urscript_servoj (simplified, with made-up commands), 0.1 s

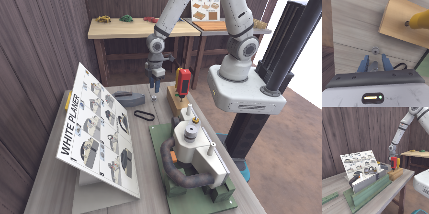R joints -15 28 123 0 29 -20, 478 116 59, 0 0 -100, -58 82 0, 37. Torso joints 519. Base. Camera 444 856 537, 0 -78 -63, -100 -3 4
servoj([-0.2696, 0.4969, 2.1460, 0.0018, 0.4983, -0.3462])
rq_move(168)
set_torso([0.519])
set_base([0.000, 0.000, 0.0000])

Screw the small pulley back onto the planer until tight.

servoj([-0.2711, 0.5491, 2.1443, 0.0017, 0.4484, -0.3440])
